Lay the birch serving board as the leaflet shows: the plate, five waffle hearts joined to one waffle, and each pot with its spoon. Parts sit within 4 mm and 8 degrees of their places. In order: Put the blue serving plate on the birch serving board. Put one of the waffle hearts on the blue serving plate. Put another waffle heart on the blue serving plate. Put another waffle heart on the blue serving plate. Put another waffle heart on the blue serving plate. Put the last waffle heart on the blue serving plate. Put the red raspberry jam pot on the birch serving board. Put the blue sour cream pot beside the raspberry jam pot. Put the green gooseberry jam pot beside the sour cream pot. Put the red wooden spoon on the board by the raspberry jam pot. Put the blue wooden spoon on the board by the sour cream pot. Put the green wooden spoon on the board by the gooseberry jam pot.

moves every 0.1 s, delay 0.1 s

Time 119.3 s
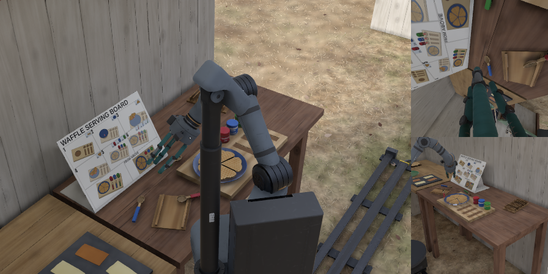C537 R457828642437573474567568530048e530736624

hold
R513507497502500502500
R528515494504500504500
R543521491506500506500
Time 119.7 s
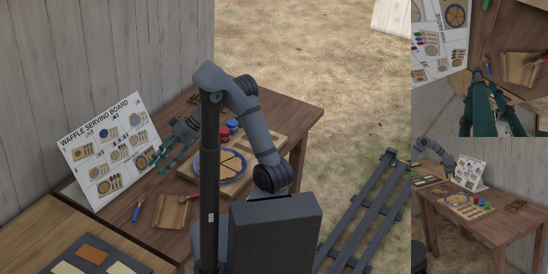C537 R462831641435572476565569532048e534736624

R550524489507500508500
R553527488507499508500
R553527488508499508500
R550525488507499507500
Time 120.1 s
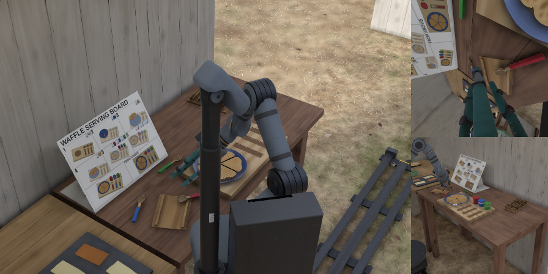C537 R484842636427566483556573540048e549741624

R546523489507499506500
R535519491505499505500
R525514494503499504500
R513507497502499502500
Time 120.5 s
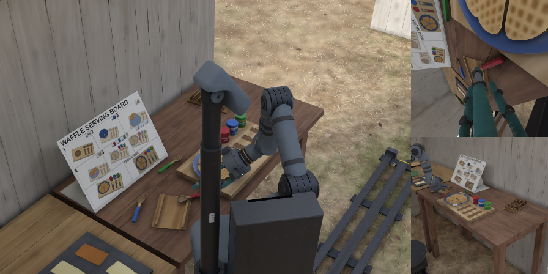C537 R500850632421560488550574546048e562749626

hold
R500500499500500499500
R499500500
hold
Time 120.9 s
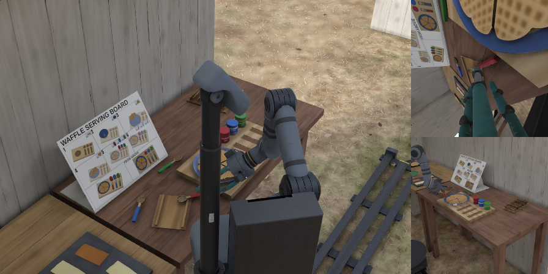C537 R501851632421560488549574546048e563749626

hold
hold
hold
R500500501
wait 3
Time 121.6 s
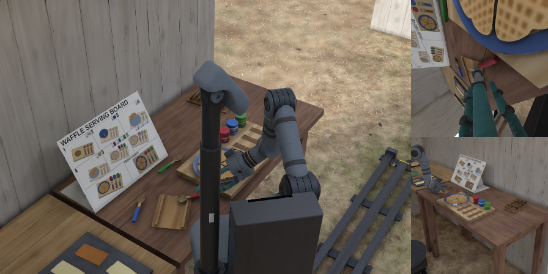C537 R501851632421560488549574546048e563749626

R493507502500499500478
R487513505
R484516507499498500500
R486513507
R490510505
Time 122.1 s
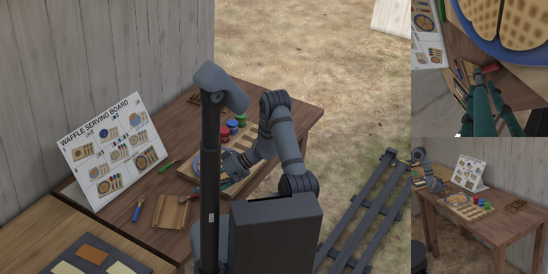C537 R496856634421560486548574547030e557755631

R494507503
R497504501
hold
hold
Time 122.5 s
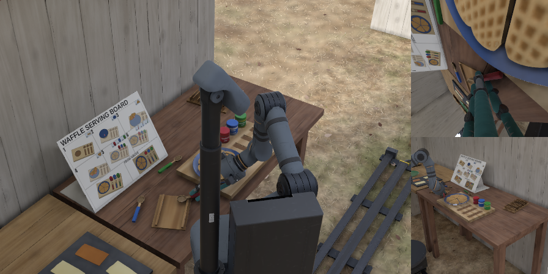C537 R493859635421560486548574547026e556757632

R500500500
R500500500500500501487
hold
hold
hold
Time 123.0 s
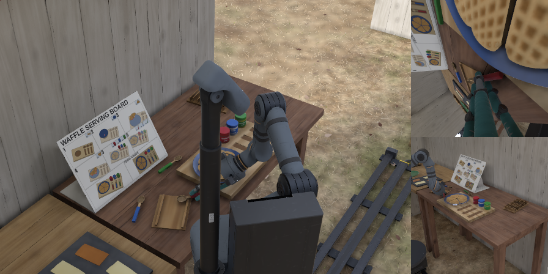C537 R493859635421560486548574547017e556757632

hold
hold
hold
R500500500500500500507
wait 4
R500489501
R502477504501502499500
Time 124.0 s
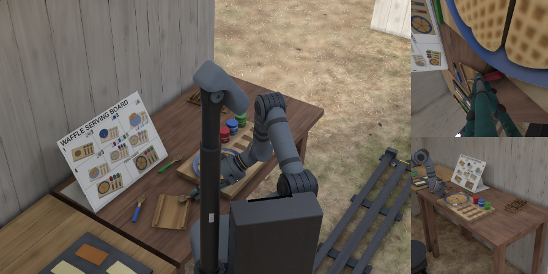C537 R493857636421559486548574547016e556756632

R510466512502506499500
R519461522502510499500
R528463534500515499500
R534470542498518498500
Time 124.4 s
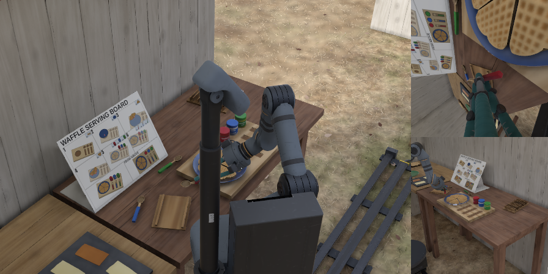C537 R501842645421562499556572541016e564742622

R537477547496520498500
R538483549495521497500
R539489549495522497500
R540494549494523497500
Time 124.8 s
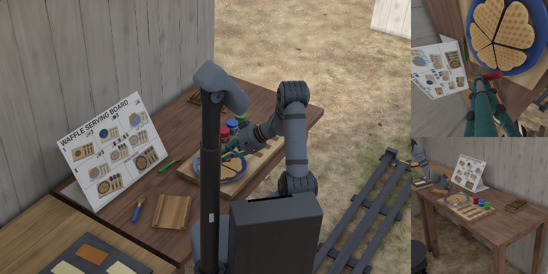C537 R517834665427565518568572516016e573737618

R541499550493523498500
R541505550492523498500
R540512549492522499500
R539518548492522499500
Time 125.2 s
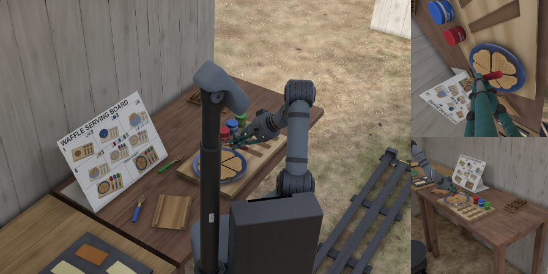C537 R535835686436570532569570485016e578739623

R535526542492520499500
R528531534492517500500
R519529524494512500500
R512522516496508500500
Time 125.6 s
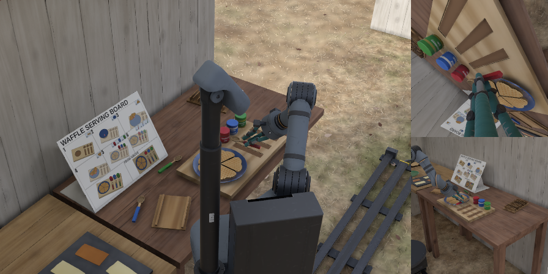C537 R548847700444574537563567460016e581748634

R506512508498504499500
hold
hold
hold
